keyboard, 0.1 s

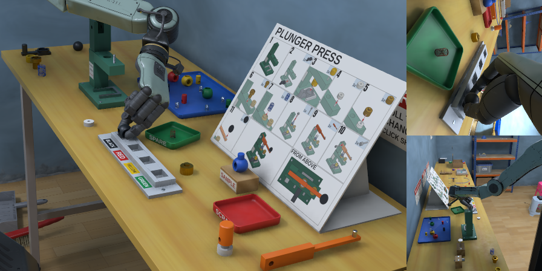R -133 584 1338, -57 77 -29, 45 0 -89, 7, tips 20 37 148, 21 74 150, 9 53 81, -13 50 72. Camera 623, 2 40 91, 100 -6 0

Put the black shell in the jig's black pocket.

> x7 thumb 0 -2 1 index -1 2 1
